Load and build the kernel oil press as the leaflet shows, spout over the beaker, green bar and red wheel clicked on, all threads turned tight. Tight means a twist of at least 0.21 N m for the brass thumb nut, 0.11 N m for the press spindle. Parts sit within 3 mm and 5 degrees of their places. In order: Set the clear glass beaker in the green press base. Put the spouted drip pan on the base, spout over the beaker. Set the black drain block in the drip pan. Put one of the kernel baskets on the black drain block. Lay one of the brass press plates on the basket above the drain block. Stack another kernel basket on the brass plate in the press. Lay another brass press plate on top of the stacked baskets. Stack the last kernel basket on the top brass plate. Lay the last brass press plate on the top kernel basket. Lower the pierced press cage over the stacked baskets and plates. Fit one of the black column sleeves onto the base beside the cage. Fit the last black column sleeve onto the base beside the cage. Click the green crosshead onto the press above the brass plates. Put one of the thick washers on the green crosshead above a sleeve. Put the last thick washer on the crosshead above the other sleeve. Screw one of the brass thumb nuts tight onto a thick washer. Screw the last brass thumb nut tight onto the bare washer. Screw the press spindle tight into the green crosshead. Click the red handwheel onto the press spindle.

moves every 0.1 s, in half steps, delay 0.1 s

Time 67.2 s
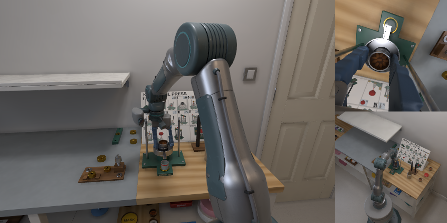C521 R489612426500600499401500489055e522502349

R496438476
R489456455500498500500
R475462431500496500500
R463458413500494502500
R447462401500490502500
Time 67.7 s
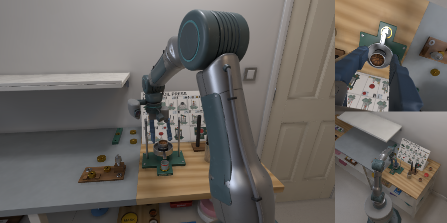C521 R486600418500600500401500488055e524498339

R430470397499486504500
R414488401497484504500
R403506412497484505500
R394526429498486506500
R387536441500490506500
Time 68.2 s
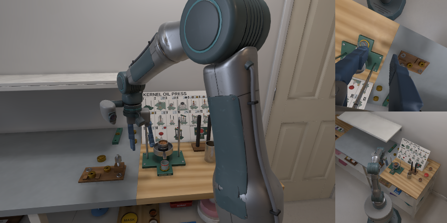C521 R467595393498600500403498476055e524494325

R382546460499494506500
R379554479498498508500
R383560508498504508500
R390560532498510508500
R406554563497512508500
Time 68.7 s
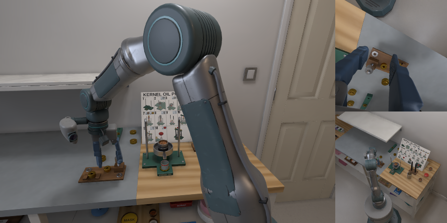C521 R437607385494600499404494473055e508500332

R424548586499514509500
R444538603498516509500
R458530607499514507500
R471522609501512506500
R479518606500508506500
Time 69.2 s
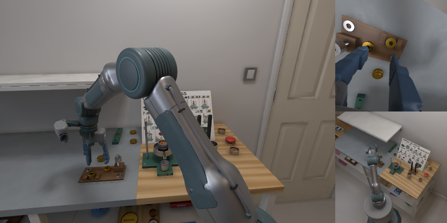C521 R418619406489599498402489485055e491516350

R487514590502506504500
R494510568
R497502535
R502498513501500501500
hold
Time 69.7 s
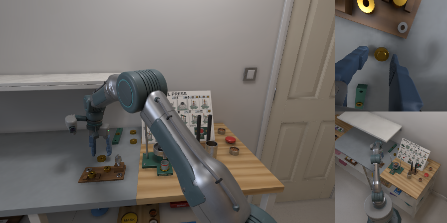C521 R414623426487599498401487489055e486528362

hold
R501508499
R500518497
R501524496
R503520497
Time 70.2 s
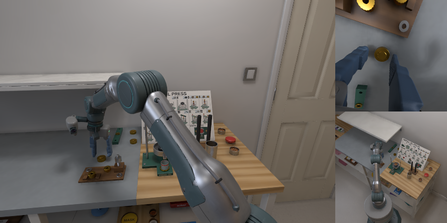C521 R414625426486599498402486489055e485528363

R504516498
R504510498
R504504498
R504500498500500500475
hold
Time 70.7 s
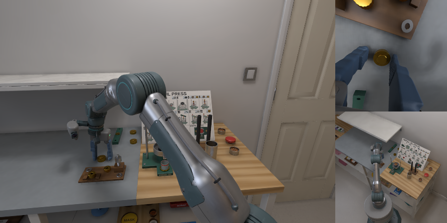C521 R414629426486599498402486489055e485529363

hold
hold
hold
hold
hold
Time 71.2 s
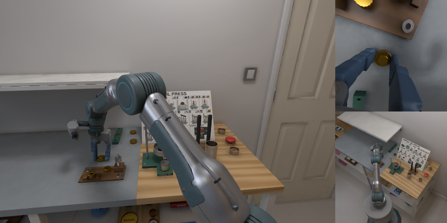C521 R415629426486599498402486489040e485529363

hold
R504484498
R504472496
R508464477
R514460453
R526450426
R537440408
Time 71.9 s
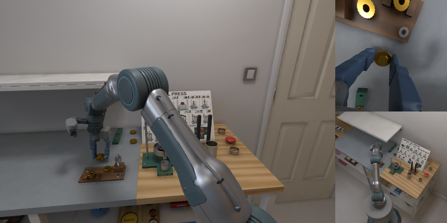C521 R416624422486599498402486489040e487524359

R547434399
R557432400
R573430409
R587430423
R606436453
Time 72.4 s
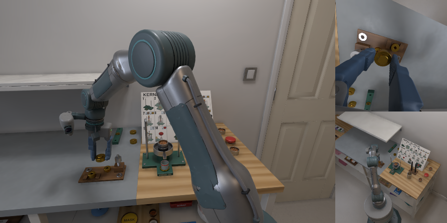C521 R429608398486599499402486489040e503505340

R621444484
R626456517
R627464539
R622474559
R618480571
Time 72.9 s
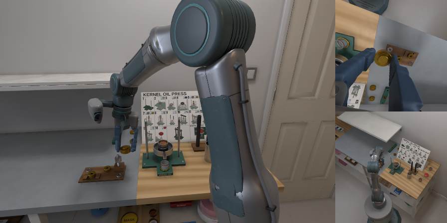C521 R458595396485599498402485489040e523495328

R609488583
R602494590
R585504593
R565514590
R541528568
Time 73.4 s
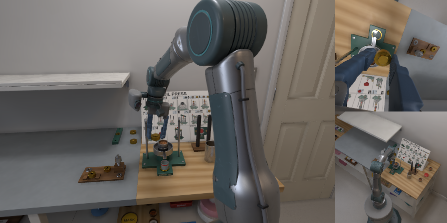C521 R484593417485599498402485489040e528496335

R522536543
R508524517
hold
hold
R503496500
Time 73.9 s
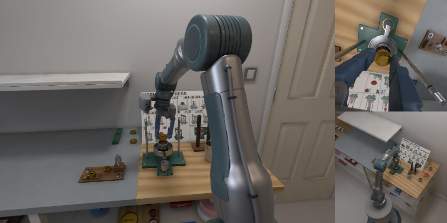C521 R490600427486599498402486489040e527500344

hold
hold
hold
R501496499
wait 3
R501510496
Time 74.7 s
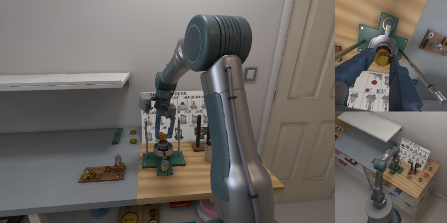C521 R490600427486599498402486489040e527500344

R501522493499500501500
R501522493
R503512497
R501506499
R500506500
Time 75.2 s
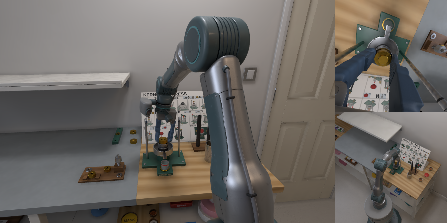C521 R490604427485599498402485489040e527500346

R500506500
R500504497
hold
hold
hold
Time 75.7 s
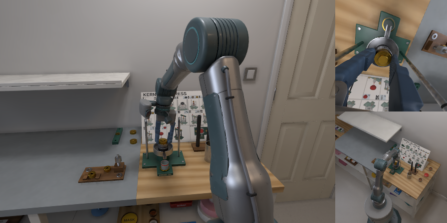C521 R490606427486599498402486489040e526501346

R500498497501500501510
R500498497501500501508
hold
R501500499
hold
hold
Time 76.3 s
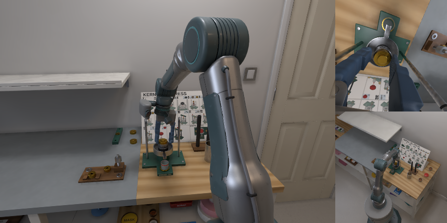C521 R490606427486599498402485489048e527500346

hold
R499496499
R497498497
hold
hold
hold
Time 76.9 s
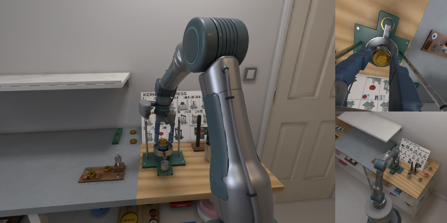C521 R489606426485599498402485489048e526500346

hold
R501496499
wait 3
R501476496
R501458493
R503456475500500500500
R508470452499500499512
R532480431500500497500
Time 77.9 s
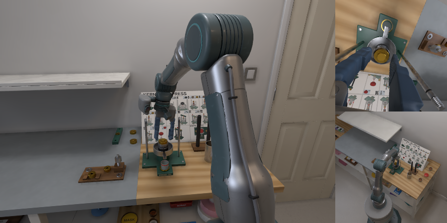C521 R489600425485599498402485489048e527499342

R561486420
R595498430500500497500
R618510449500500494500
R630520469500500494500
R633526479499500494500
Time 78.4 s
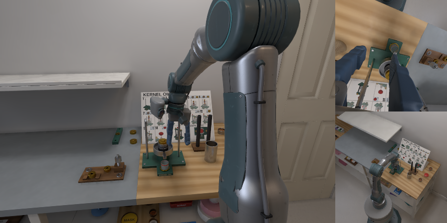C521 R507598408488599499401488489060e535493325

R634530490499500492500
R633532500499500492500
R633532511501500491500
R632534520501500491500
R626536533500500491500
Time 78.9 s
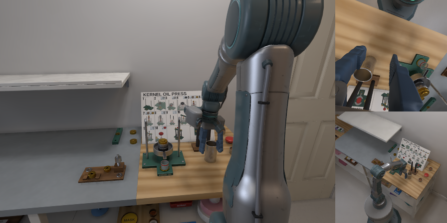C521 R541606406492600499401492489060e541493325

R619538548500500491500
R607538568
R593538586501500492500
R576536602
R558532605502500492500
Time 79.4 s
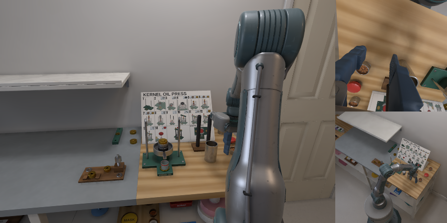C521 R570616421496600499401496489060e551499344

R535524589
R518516565
R507506535
R502502514
hold
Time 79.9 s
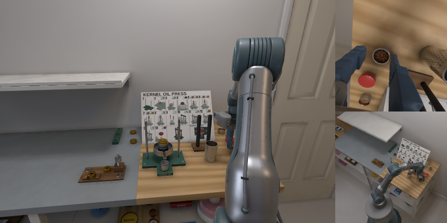C521 R579622440499600499401499489060e556509361

hold
hold
hold
R496496498
hold
R496498500
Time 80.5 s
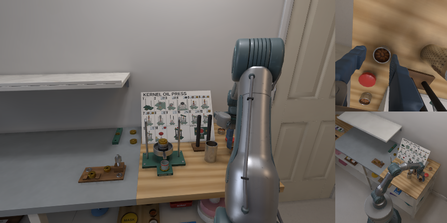C521 R578622441499600500401500489060e556509361

hold
hold
R498496498
R498502498
R498512498
R496526500
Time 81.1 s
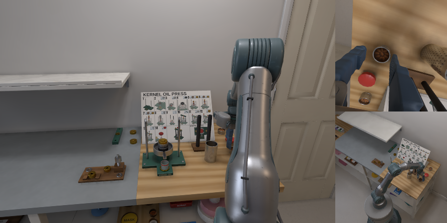C521 R578623441500600500401500489060e556509362

R498534500
R498532500
R500520498
R502508498
hold
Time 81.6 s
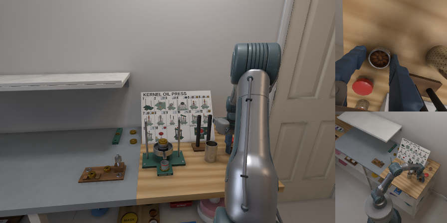C521 R578630441499600500401500489060e557512365

R500498498500502498478
hold
R498498498500500500500
hold
hold
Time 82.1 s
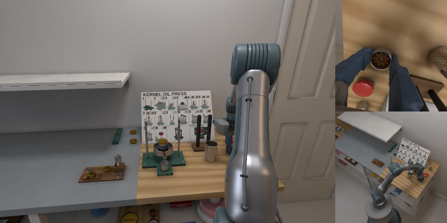C521 R579631441500600500401500489046e557512365

hold
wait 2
R498486498
R498474494
R496466474
R492466449
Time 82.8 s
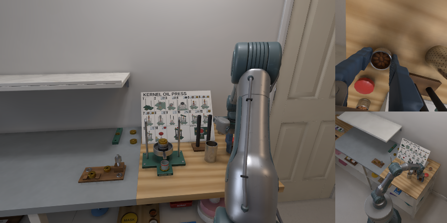C521 R579628441500600500401500489046e557511364

R479456422
R462446405
R438442401
R420442408
R402448424
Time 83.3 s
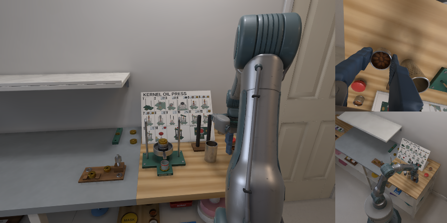C521 R569616420500600501401500489046e550499344

R391452439
R380458455
R373460466
R368464477498500502500
R368466487
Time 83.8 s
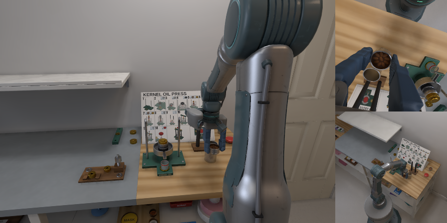C521 R540605407501600500401501489046e540493325

R366470500
R366472513
R370478530
R376482548
R390486566
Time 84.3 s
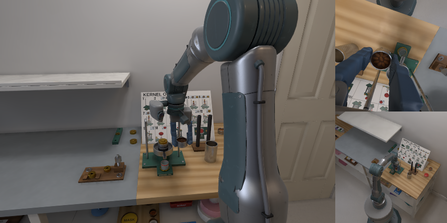C521 R507598410501600499401501489046e534493326

R409492577
R439498573
R463500559
R483498532
hold
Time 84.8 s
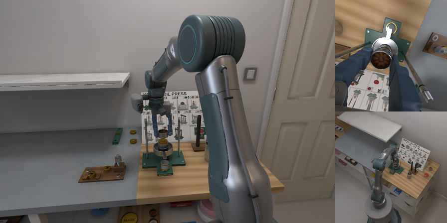C521 R489598427501600499401500489046e524500344

R500498500
R502498500
R502500500
R502510496
R503522492
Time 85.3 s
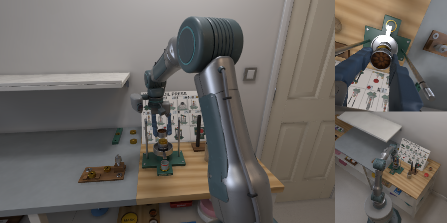C521 R489598427500600499401500489046e523501345

R503522492
R502512496
R502506500
R502506502
R500506500
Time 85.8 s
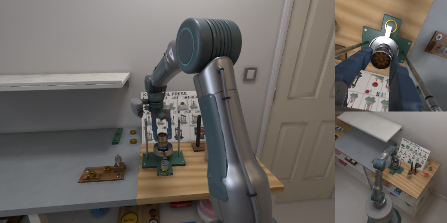C521 R489603427500600499401500489046e523501346

R500506496
hold
hold
R502504498500500504500
R504502500
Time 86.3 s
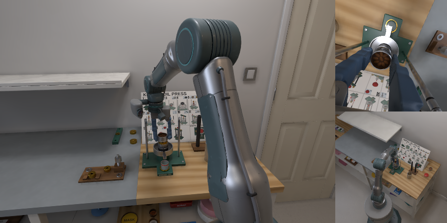C521 R489603427501600500401501489046e523501346

R504504500500500502500
R502504502
hold
R498496500
R496496498
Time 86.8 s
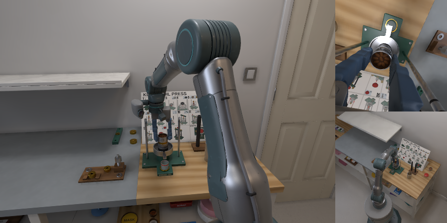C521 R489604427500600499401500489046e523501347

R496496496
hold
R502496496
R504496496
hold
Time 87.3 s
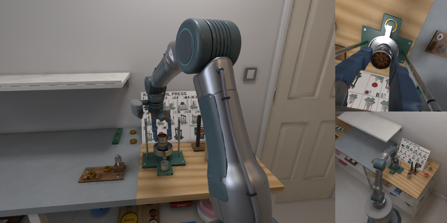C521 R489603427500600500401500489046e523501346

R504498498
R504498500
R502498500
R500498500
hold
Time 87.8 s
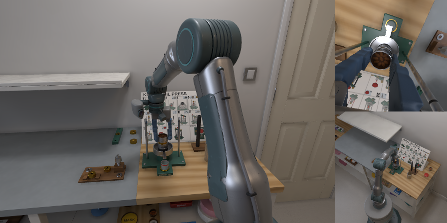C521 R489604427500600500401500489046e523501346

R500498498
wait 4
R504498496
hold
hold
hold
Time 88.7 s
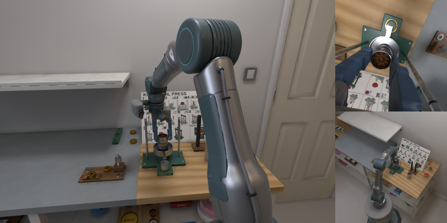C521 R489604427500600500401500489046e523501346

R502500498500500500510
R502500498500500500509
hold
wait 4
R498496498
hold
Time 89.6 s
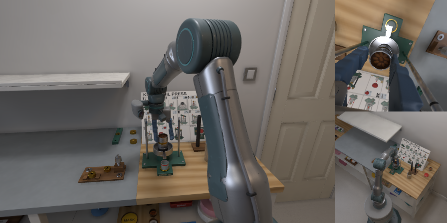C521 R489604427500600500401500489055e523501346

hold
hold
R502468498
R502440496
R501434486
